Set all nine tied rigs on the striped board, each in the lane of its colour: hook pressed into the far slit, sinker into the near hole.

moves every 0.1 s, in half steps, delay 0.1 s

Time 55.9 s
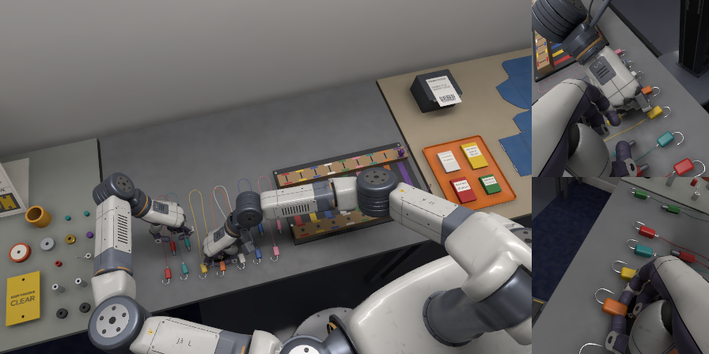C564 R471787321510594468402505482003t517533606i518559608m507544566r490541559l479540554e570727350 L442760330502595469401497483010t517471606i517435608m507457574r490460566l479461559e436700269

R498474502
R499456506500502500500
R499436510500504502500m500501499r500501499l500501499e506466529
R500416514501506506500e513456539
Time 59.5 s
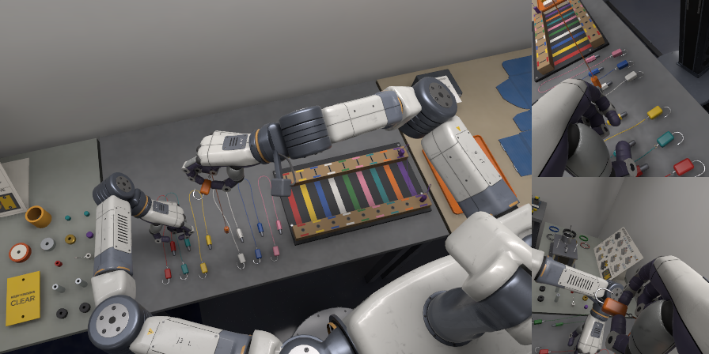C564 R474670328462591485408465519004t517533606i518559608m507544563r490542557l478542551e581668369 L442760330502595469401497483010t517471606i517435608m507457574r490460566l479461559e436699269

hold
hold
hold
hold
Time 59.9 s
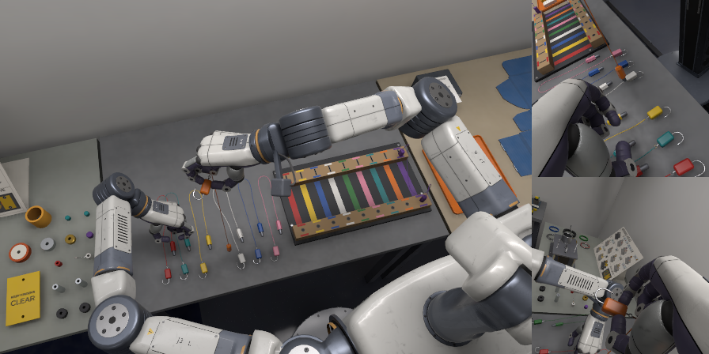C564 R474670328462591485408465519004t517533606i518559608m507544563r490542557l478542551e581668369 L442760330502595469401497483010t517471606i517435608m507457574r490460566l479461559e436699269

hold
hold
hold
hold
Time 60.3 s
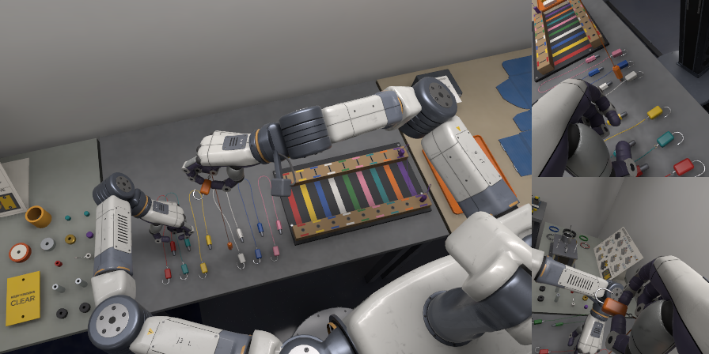C564 R474670328462591485408465519004t517533606i518559608m507544563r490542557l478542551e581668369 L442760330502595469401497483010t517471606i517435608m507457574r490460566l479461559e436699269

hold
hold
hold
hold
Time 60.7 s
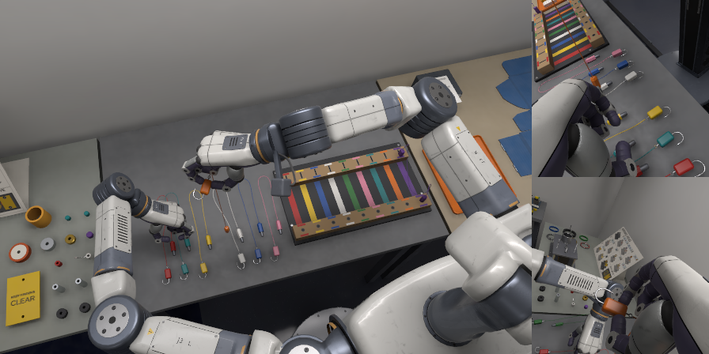C564 R474670328462591485408465519004t517533606i518559608m507544563r490542557l478542551e581668369 L442760330502595469401497483010t517471606i517435608m507457574r490460566l479461559e436699269

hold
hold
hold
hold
